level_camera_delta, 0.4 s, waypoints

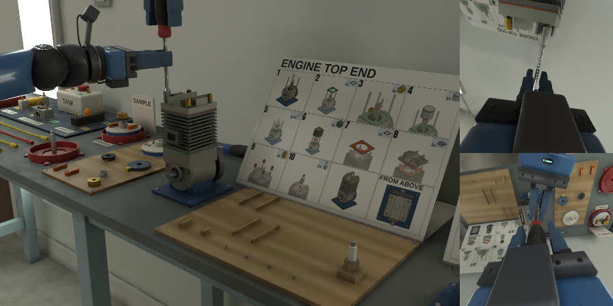R -126 66 1011, 0 100 0, -79 0 62, 48. L -130 139 1008, 85 0 52, -52 -1 85, 16. Base. Camera 415, 0 31 95, 100 0 0

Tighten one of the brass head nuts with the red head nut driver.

R500500500500496500459
